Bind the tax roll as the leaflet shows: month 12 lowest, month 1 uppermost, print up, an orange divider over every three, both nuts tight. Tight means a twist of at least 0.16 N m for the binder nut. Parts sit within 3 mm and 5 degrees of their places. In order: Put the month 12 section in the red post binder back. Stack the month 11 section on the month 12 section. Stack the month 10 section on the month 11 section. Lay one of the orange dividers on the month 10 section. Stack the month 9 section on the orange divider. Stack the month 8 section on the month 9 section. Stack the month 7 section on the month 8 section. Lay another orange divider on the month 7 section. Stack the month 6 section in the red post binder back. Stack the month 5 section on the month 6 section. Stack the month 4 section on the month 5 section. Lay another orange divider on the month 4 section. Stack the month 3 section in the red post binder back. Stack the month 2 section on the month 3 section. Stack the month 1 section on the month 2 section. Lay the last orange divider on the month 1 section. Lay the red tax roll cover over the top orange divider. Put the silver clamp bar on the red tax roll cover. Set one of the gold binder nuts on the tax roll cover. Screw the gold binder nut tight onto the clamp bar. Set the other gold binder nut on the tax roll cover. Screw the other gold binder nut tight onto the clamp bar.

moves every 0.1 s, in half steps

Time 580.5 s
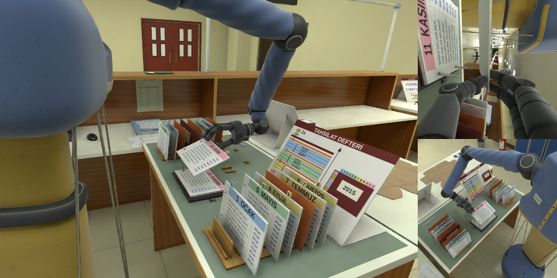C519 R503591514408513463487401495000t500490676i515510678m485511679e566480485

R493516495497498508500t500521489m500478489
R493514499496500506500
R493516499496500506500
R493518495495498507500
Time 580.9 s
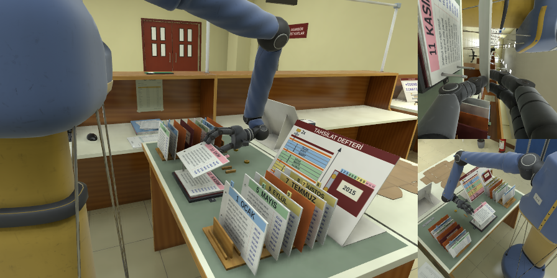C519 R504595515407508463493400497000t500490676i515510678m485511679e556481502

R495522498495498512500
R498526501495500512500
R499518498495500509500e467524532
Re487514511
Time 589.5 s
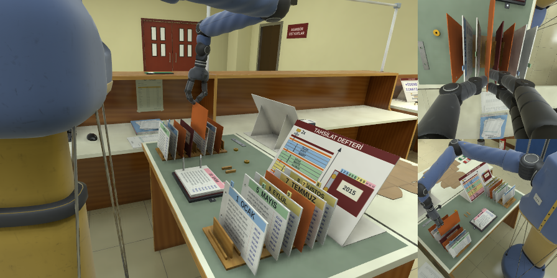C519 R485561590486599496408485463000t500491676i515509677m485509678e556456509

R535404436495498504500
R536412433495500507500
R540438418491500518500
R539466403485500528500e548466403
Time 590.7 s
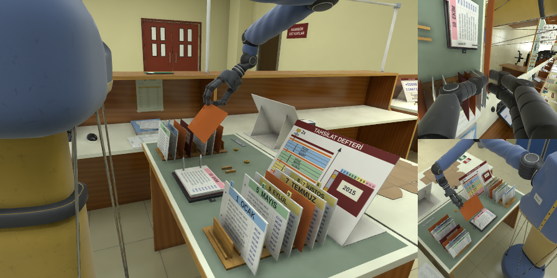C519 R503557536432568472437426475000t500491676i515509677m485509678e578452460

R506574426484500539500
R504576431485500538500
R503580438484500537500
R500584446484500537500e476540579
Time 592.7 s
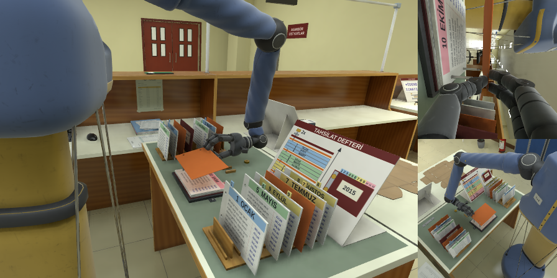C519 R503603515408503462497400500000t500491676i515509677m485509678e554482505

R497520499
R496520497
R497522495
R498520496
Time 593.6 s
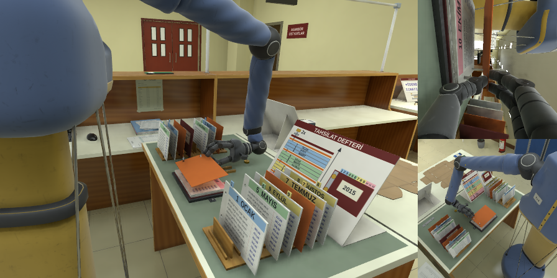C519 R504610515408503461497400500000t500491676i515509677m485509678e550489507

R496502495505500491500t500511495i500491496m500490496
R493506495506500481500t500501500i500499500m500499500
R496508491510500475500t500498500i500501500m500501500
R496508487511500472500t500497500i500503500m500502500
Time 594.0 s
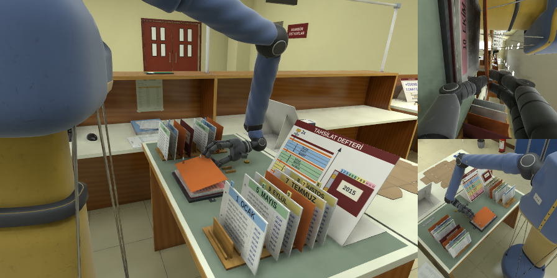C519 R503612515409514462486401495000t500490676i515510678m485512679e557487499

R501508475512500470500t500496500i500504500m500502499
R508508467512500470500t500492500i500508500m500507499
R508508471512500470500t500491500i500508500m500508499
R506508479513500471500m500506500
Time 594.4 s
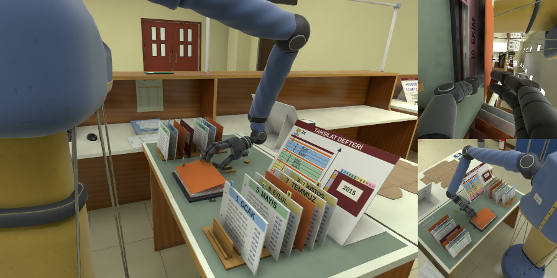C519 R505615509414536463467407487014t500481676i515517677m485518678e568480481

R509502487512500474500
R516494492509502478500
R525492497510502475500
R532488498513500471500
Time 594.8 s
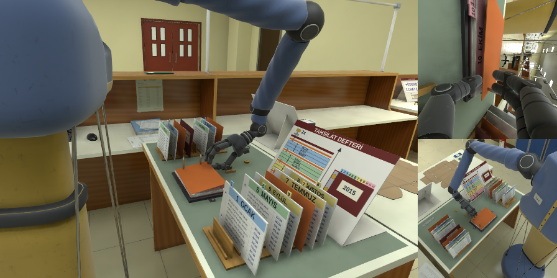C519 R508616508422553467450415481019t500478676i515520678m485520678e573472471

R529466499514500469500
R521442501516502465500
R517420494516502465500
R514410480515500468500
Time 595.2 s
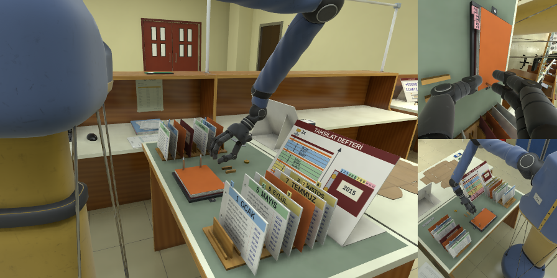C519 R514608508435571473434430474019t500478676i515520678m485520678e579458455

R510406462512500474500
R507408445508500480500e513442400
R514418429507500483500
R523432415507500483500
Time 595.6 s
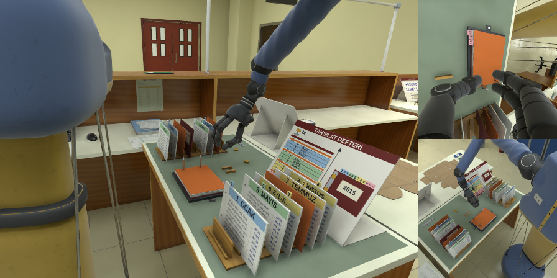C519 R517588498451585481421447468019t500478676i515520678m485520678e582444432

R532448406506500481500
R538460404506500481500e489442396
R543468401507500479500e483444393
R543474401507500479500e478444395
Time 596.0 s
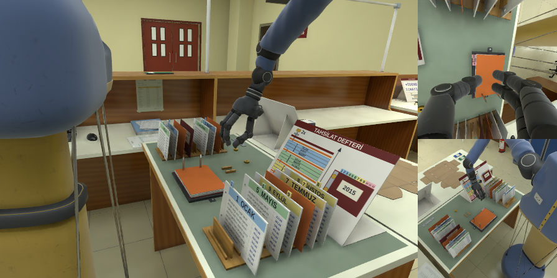C519 R524580481462591485415459466019t500478676i515520678m485520678e579431409

R543476401507500479500e471444400
R543476401508498480500e466440399
R543482401506500481500e462442405
R542492399506500481500e460446413
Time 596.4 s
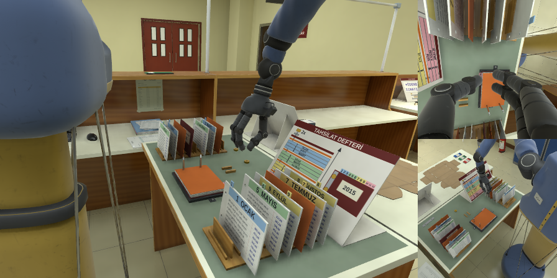C519 R534575461476597491411475463019t500478676i515520678m485520678e572418387

R539504398506502484500e460456422
R535518403503502488500e467470436
R521534425503500492500e482494462
R511546450502500495500e497514486
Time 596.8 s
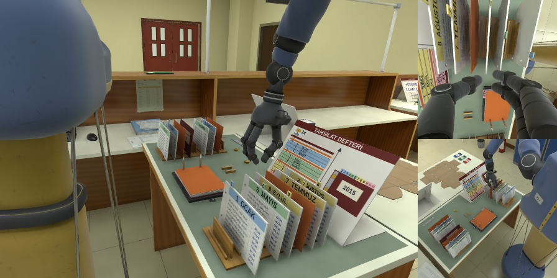C519 R543579438487599494408485463019t500478676i515520678m485520678e565411373

R502548477e511526508
R496542493e516530519
R494524501
hold
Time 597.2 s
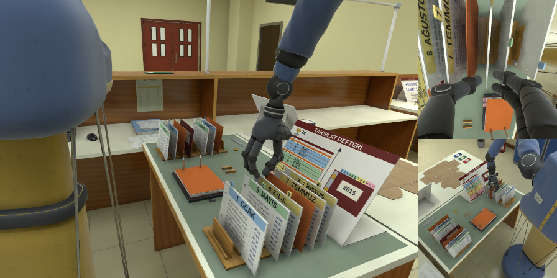C519 R543587435487599495408486464019t500478676i515520678m485520678e567416374

hold
hold
hold
hold
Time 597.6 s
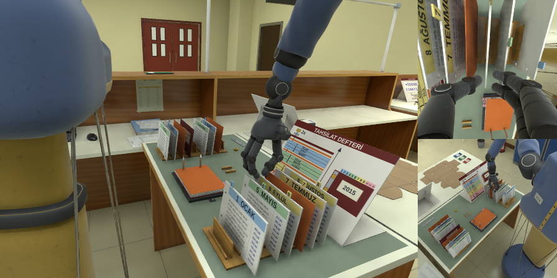C519 R543587435488599495408487464019t500478676i515520678m485520678e567416374

R500498504
R501498506
hold
R497498504
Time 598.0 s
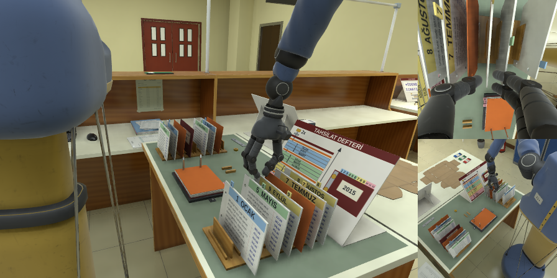C519 R543588436488599495408487464019t500478676i515520678m485520678e567416375

hold
hold
R498502501t500504500i500496500m500495500
R498508501
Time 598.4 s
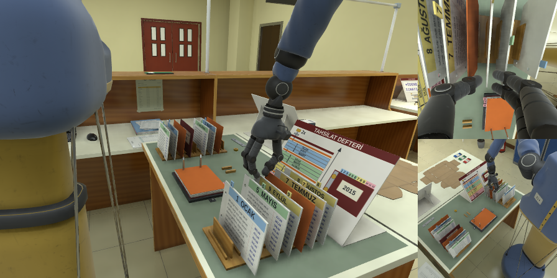C519 R543588436488599495408487464018t500479676i515519678m485519678e568416375

R498510501500498500500t500504500m500495500
R497510499t500504500i500496500m500495500
R497506499t500504500i500496500m500495500
R496504502t500504500i500496500m500495500
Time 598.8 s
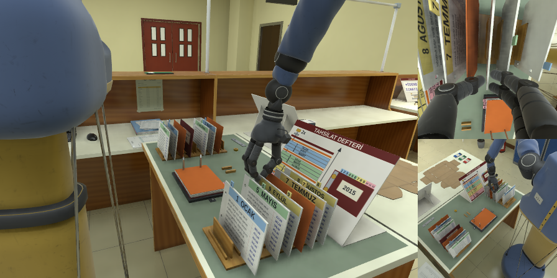C519 R543590436488599495408486463007t500484676i515514678m485513678e568417377

Rt500504500i500496500m500495500
Rt500504501i500496501m500499500
R498498501t500499500i500496500m500501499
Rt500507496i500494497m500492496
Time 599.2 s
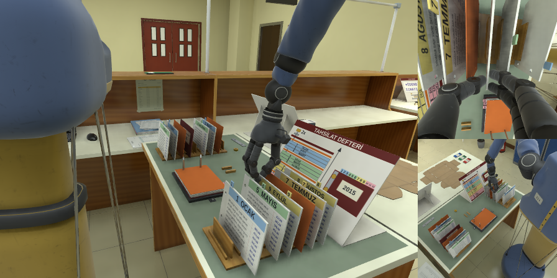C519 R543591436488599495408486463002t500487677i515511679m485512678e569418377

R498496501t500516491i500488493m500484493
R501478502t500523488i500483491m500480491
R502456504m500481492e486480476
R503432510m500482492e479468470
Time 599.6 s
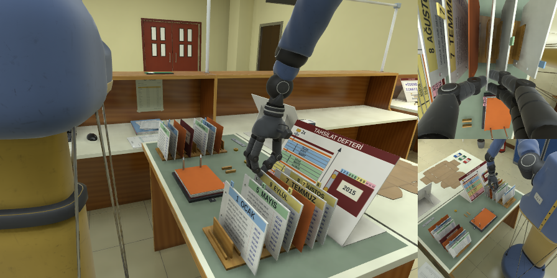C519 R544585436488599495408487463000t500489675i515510677m485508677e567415374

R500416522e479462475
R494408538498500501500i500483492m500483493
R489406554
R487410564499500503500e497476512
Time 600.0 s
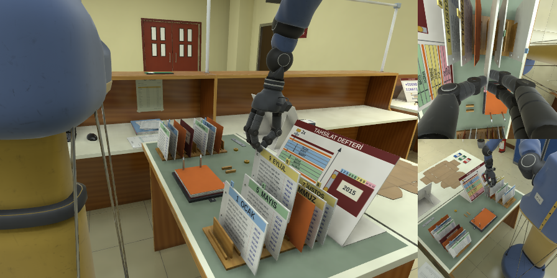C519 R543566445487599495408486463000t500489675i515510677m485508677e563406371

R483410566497500504500e501484515
R483410566497500504500e503486521
R480414568496500506500e510490529
R474430579494500514500e525506552
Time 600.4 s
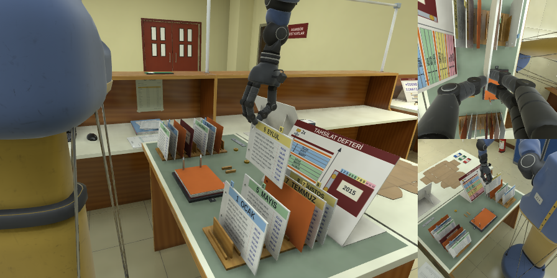C519 R540548458484598494409483463000t500489675i515510677m485508677e562402373

R468454589491500522500e541528580
R462478596488500530500e551548604
R461496597485500534500e554562616
R459508594484500537500e551568618
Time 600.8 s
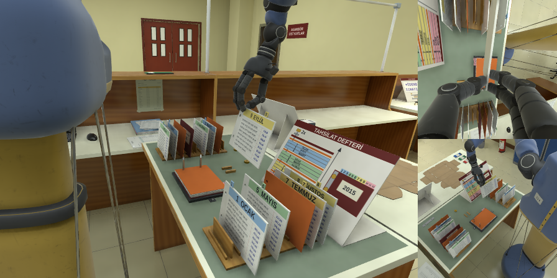C519 R533545475466593487414464465000t500489675i515510677m485508677e572410391

R456512588484500537500e544570617
R455520580484500537500e537574620
R455528576486500536500e528578617
R454544569486500536500
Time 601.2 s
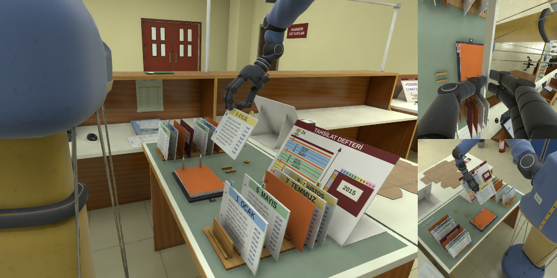C519 R524549492443579477427439470000t500489675i515510677m485509678e579425415

R455556562485500534500
R455566558485500534500
R455570553486500536500
R455574549486500536500
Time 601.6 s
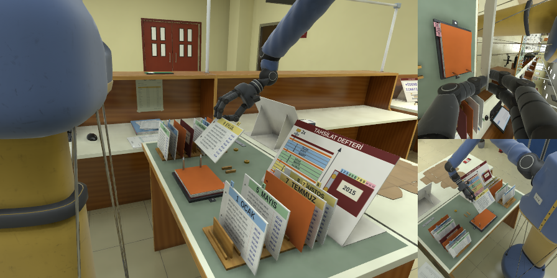C519 R514562505425559469445419478000t500489675i515510677m485509678e581443440

R459576540485500534500
R465576533485500534500
R471574523487500533500
R478568513487500529500e458596610
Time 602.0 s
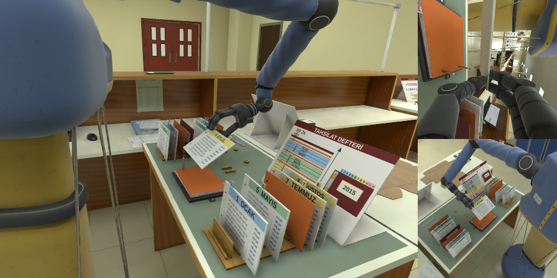C519 R507578513413535464467406487000t500489675i515510677m485509678e577465462

R481560507488500526500e450582616
R486552507489500523500e438572624
R486542503491500518500e437554618
R489528501495500512500e443524606
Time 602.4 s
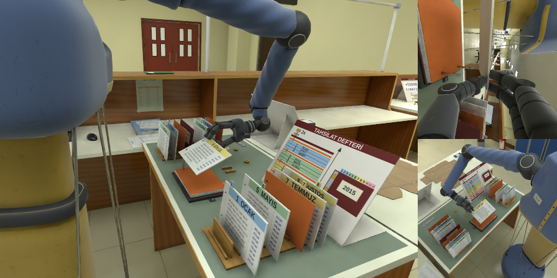C519 R505590515408516463485401495000t500489675i515510677m485509678e567479483

R488522495495500509500e444512608
R490518494495500509500e434506615
R489520496496500506500e435506612
R490518498496498506500e436500596
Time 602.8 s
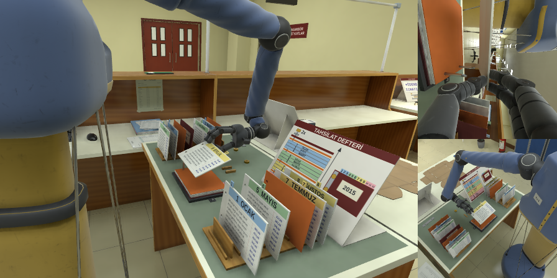C519 R505595515408510463491400497000t500489675i515510677m485510678e557481501

R488522495495498512500e441504580
R488528495494498514500e447518564
R491522495495500512500e461526539
R495510494m500481490e478520519
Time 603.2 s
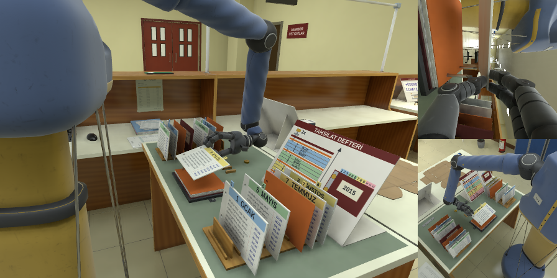C519 R503599516407501462499400500000t500489675i515509677m485510678e548483513

Re492510506
R497498495499500498500
hold
hold
hold
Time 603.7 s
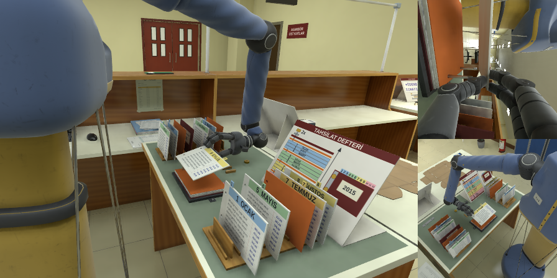C519 R504600515407501462499400501000t500489675i515509677m485510678e548483513

hold
hold
R495496494
R494496492t500520490
hold
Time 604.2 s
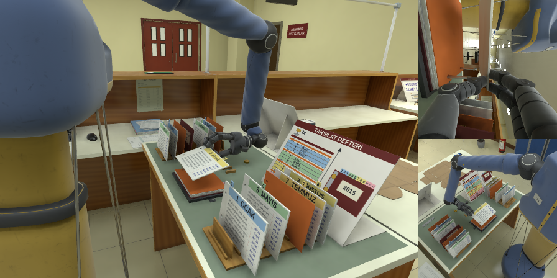C519 R503600515407501462499400501000t500489675i515509677m485510678e548483512

hold
R496498497
R496504500e493512504
R495512503500502500500e492520502
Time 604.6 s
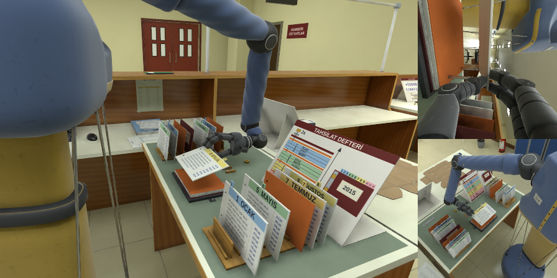C519 R503601515407501462499400501000t500489675i515509677m485510678e548484512

R496518502e491526500
R497520499e489526501
R496520497e489526501
R497522495e489526501
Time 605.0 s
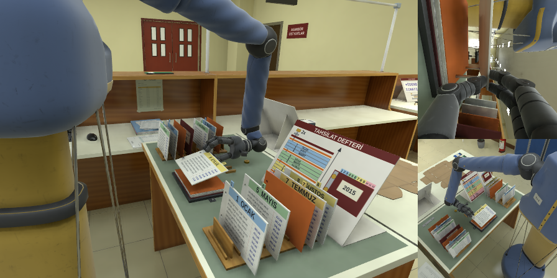C519 R503606515407500463499400501000t500489675i515509677m485510678e548488511

R498522496e487528502
R496518497e487526502
R496512497e492518502
hold
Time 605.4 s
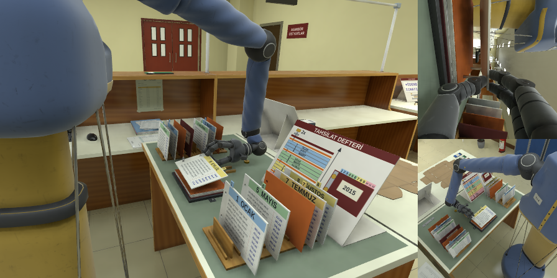C519 R503610515407500463499400501000t500490675i515509677m485510678e547491510

hold
hold
R493500495502500490500t500510496i500491496m500489496e514500480
R493504495506500481500t500501500i500499500m500499500e537492453
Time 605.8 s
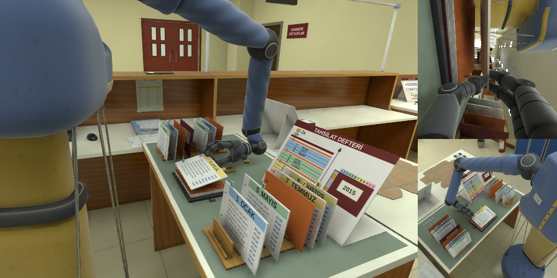C519 R503610515407505463495400499000t500489675i515509677m485511678e549491508

R494506492509500478500t500498500i500501500m500501500e543494437
R494506492509500478500t500497500i500503500m500502499e540500431
R499506485510500475500t500497499i500504500m500503499e546500417
R505508478510500475500t500493500i500508500m500507499
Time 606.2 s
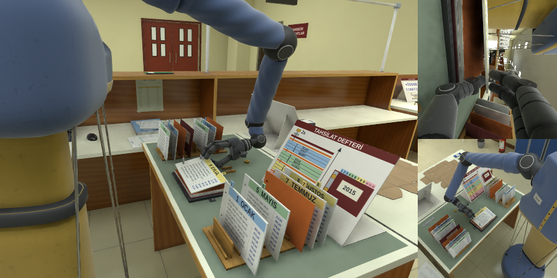C519 R503613514410523463479403492006t500485675i515513677m485515678e560489491

R508506471511500472500t500491501
R507508470511502472500t500492501i500506500m500504500
R512504474511502472500t500494501i500503501
R514498484511502477500
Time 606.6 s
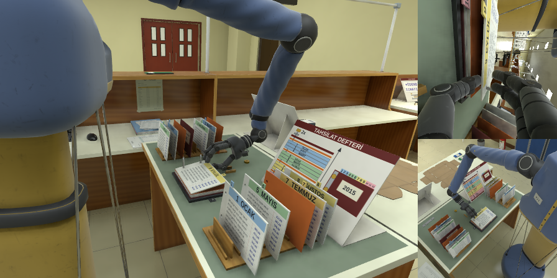C519 R505615509416541466461409485020t500477676i515520678m485520678e570482474

R522492494511500477500t500497501
R528492498511500472500
R530480501514500469500
R528454502515500466500t500503500
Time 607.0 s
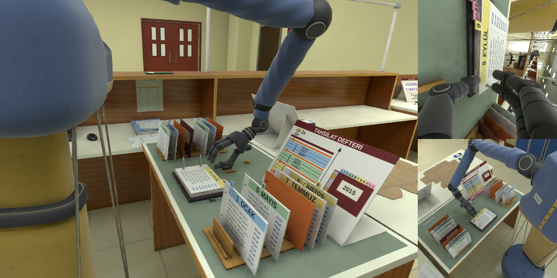C519 R512613509426560470444420478023t500475677i515520678m485520678e575471465

R524430499516500463500t500504500
R529412490516500463500
R532406475515500468500
R541404462512500474500
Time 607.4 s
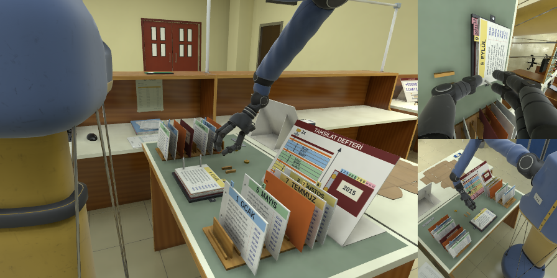C519 R519596506443579478426439470019t500478677i515520678m485520678e580452448

R550412447509500478500
R560424437507500479500e503422407
R570442428507500479500e497432408
R575458426508500480500e492432419
